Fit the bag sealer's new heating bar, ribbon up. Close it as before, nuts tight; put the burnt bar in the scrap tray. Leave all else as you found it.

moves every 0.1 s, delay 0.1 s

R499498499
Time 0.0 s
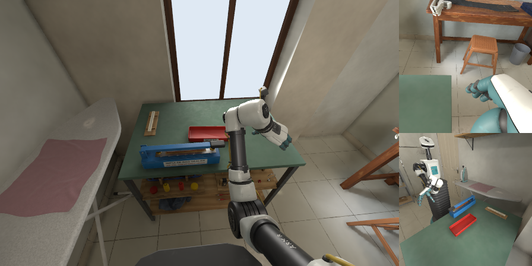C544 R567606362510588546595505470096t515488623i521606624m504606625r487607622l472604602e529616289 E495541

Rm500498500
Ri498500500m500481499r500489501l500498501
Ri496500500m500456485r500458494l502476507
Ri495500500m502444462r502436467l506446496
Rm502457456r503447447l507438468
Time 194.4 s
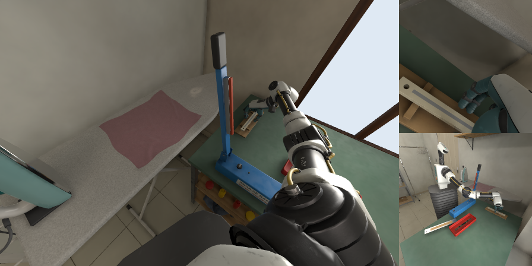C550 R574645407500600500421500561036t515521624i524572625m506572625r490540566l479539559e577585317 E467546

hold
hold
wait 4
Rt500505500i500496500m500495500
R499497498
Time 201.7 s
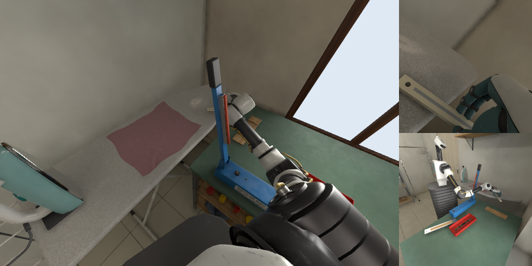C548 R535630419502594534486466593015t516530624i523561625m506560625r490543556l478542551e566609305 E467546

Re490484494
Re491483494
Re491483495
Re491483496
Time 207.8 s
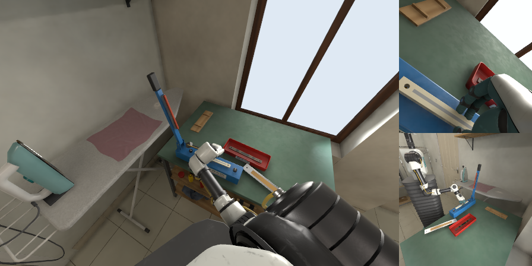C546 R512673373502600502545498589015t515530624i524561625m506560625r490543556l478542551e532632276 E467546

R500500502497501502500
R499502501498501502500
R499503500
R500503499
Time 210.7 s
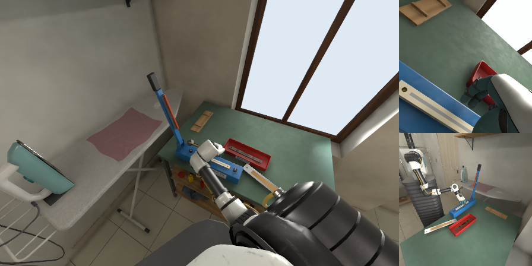C546 R513671373499600500546500589056t515511624i524582625m506582625r490540566l478539559e533631277 E467546

R542472479518505500500
R551482474521506499500
R555489472521507498500
R554496473518508497500
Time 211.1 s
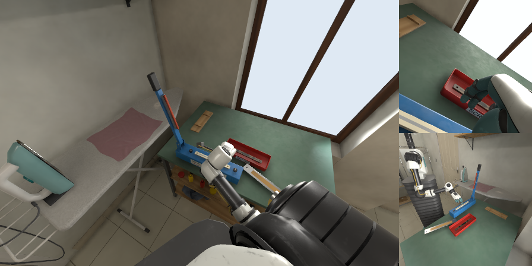C546 R527661368500598521552482584056t515511624i524582625m506582625r490540566l478539559e551630266 E467546

R555500474514508496500
R554504475508508496500
R555506476501509496500
R555509478495509497500
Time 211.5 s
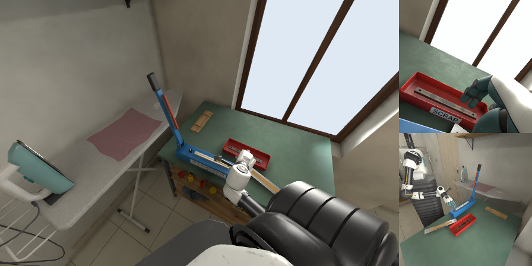C546 R548660359507592539558465573056t515511624i524582625m506582625r490540566l478539559e574619255 E467546

R555512480489509499500
R552515481485508502500
R546516483483507505500
R542519485483506506500
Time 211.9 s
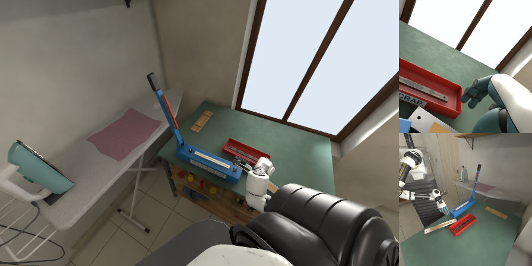C546 R569665350511596528566472570056t515511624i524582625m506582625r490540566l478539559e595601260 E467546

R537525487483505507500
R533531489485505507500
R521529493489504506500
R510523496494502504500
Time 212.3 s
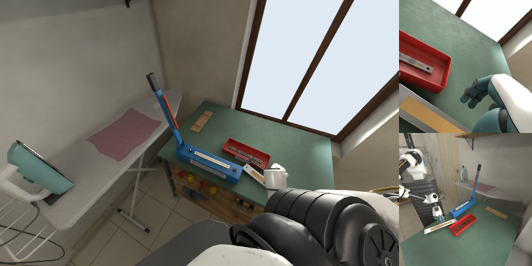C546 R584675344503600506572494569056t515511624i524582625m506582625r490540566l478539559e606579274 E467546

R502512499
R499504500499500500500
hold
hold
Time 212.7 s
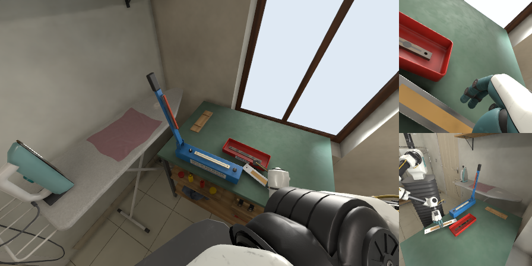C546 R587682343499600500574500568056t515511624i524582625m506582625r490540566l478539559e604585271 E467546

R499499500
R499503500
R499510501
R498517502
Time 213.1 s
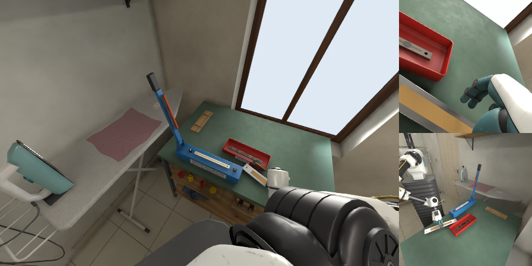C546 R587682343500600500574500567056t515511624i524582625m506582625r490540566l478539559e603586270 E467546

R498520502
R498517500500500499500
R499509500
hold
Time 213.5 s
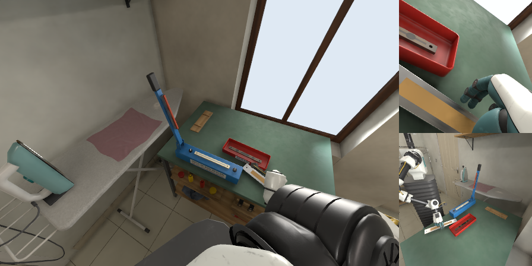C546 R587689343500600500574500567056t515511624i524582625m506582625r490540566l478539559e597597264 E467546

hold
hold
Rt500505500i500495500m500495500
hold
Ri500495500m500495500
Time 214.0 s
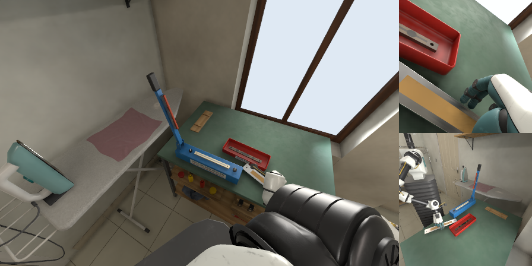C546 R587690343500600500574500568052t515513624i524580625m506580625r490540566l478539559e596598264 E467546

Rt500504500i500495500m500495500
Rt500499500i500495500m500495500
Ri500495500m501500500
Rt501505500i500499500m500499500
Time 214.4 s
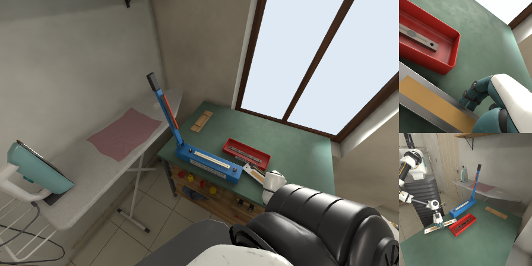C546 R587690343500600500574500568046t515514625i524575625m506575625r490540566l478539559e596598264 E467546

Rt501515498i500498500m500497499r500500497l501501498
Rt502523496i499494499m499491498
Ri499491498m500491497r500500497l501501497
Rt501521496i499488498m500488497r500500497
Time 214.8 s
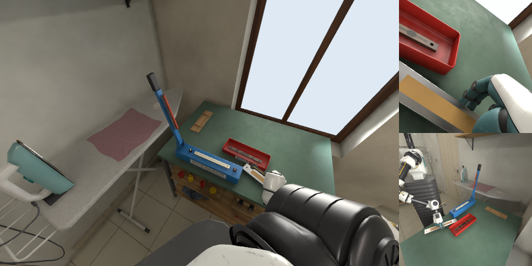C546 R587690343500600500574500568043t515518624i524576626m506576625r490540564l479540557e597598264 E467546

Rr500500497l500500498
Rr500500497l500500498
Rr500500497l500500498
hold
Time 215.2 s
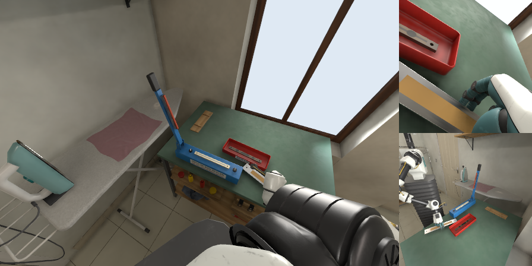C546 R587690343500600500574500567042t515517624i524575626m507575625r490540560l479540555e596598264 E467546

Rr500501497l500501498
hold
hold
R498499501r499501498l500501498
hold
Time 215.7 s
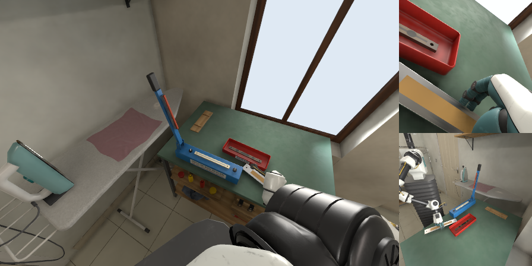C546 R587690343500600500574500567042t515517624i524575626m507575625r490541557l479541553e596598264 E467546

hold
Rr500502499
hold
R499498500
R499493500
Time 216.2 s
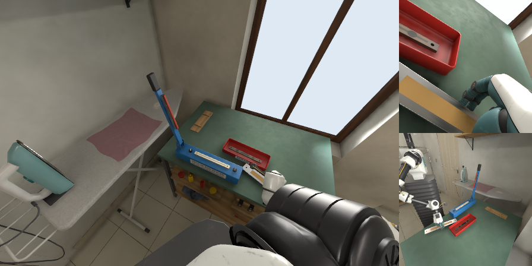C546 R587690343500600500574500567042t515517624i524575626m507575625r490543555l478542551e596599264 E467546

R499487500
R499483501
R499483500
R499488500
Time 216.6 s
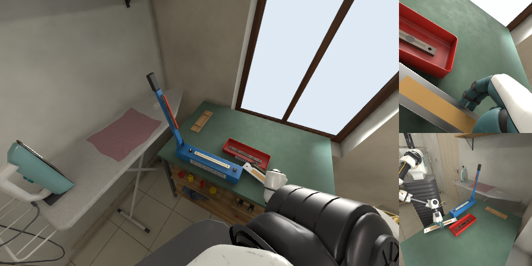C546 R587686343500600500574500567042t515517624i524575626m507575625r490543555l478542551e599594266 E467546

hold
hold
hold
R497490501501499499500
R495480504503499498500
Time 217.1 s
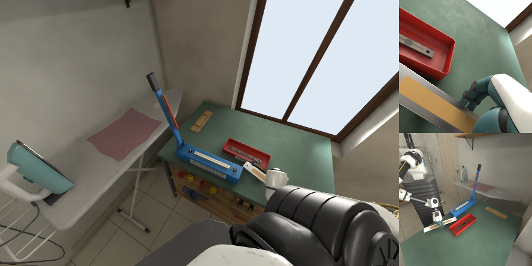C546 R587684343500600500574500568042t515517624i524575626m507575625r490543555l478542551e601591268 E467546

R488468511507497496500
R480462519511496493500
R470461527515495492500
R463463532518495492500
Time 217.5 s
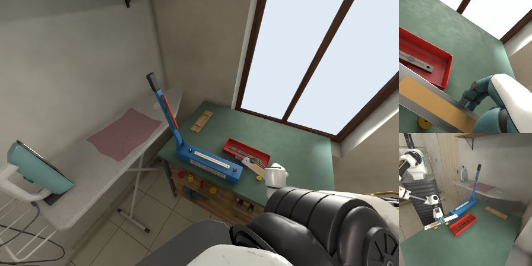C546 R583674347505600508571491570042t515517624i524575626m507575625r490543555l478542551e604584273 E467546

R457468533518494494500
R453473532517493495500
R448477530513492498500
R445481529509492500500
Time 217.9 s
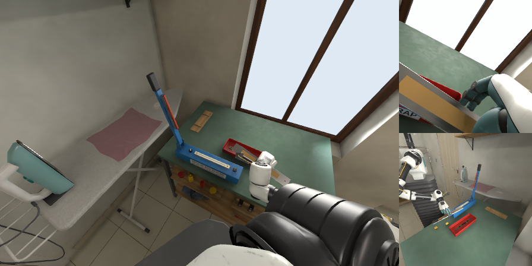C546 R569662360512594531564469570042t515517624i524575626m507575625r490543555l478542551e594602266 E467546

R443485526503491503500
R443489523498492504500
R441494519492492505500t503522496
R439498516487492505500
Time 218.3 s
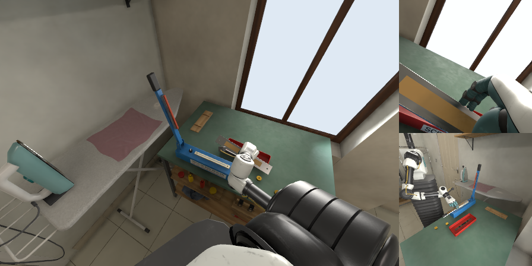C546 R548656370506593537557466575042t515517624i524575626m507575625r490543555l478542551e575619266 E467546

R438505511482493504500
R439511507480493503500
R444520503480494501500
R454526500482495500500
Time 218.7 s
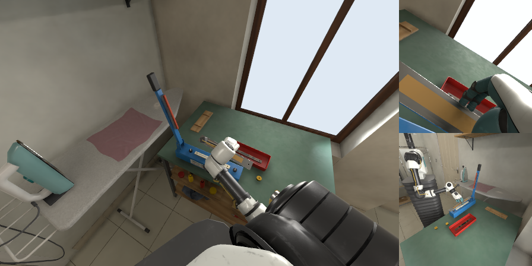C546 R525658374498598518552486584042t516517625i524575626m507574625r490543555l478542551e549630274 E467546

R471527498488497499500
R485523498493498500500
R496513498t500522495
R499504499
